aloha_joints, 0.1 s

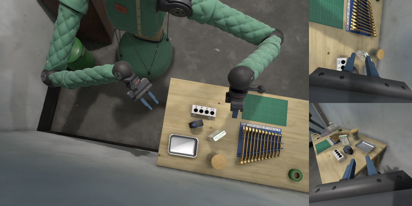R joints 64 17 -64 129 -145 68 41, 590 239 166, 48 78 -40, 86 -52 2, 31. L joints -9 73 38 134 60 -106 -67, 537 611 195, 49 35 -80, 87 -8 49, 31. Torso joints 467. Camera 693 274 1002, -13 -4 -99, -24 97 0
[-0.161, 1.273, 0.668, 2.331, 1.045, -1.858, -1.165, 0.28, 1.117, 0.290, -1.120, 2.243, -2.531, 1.185, 0.715, 0.28, 0.467]

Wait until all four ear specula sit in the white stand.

done
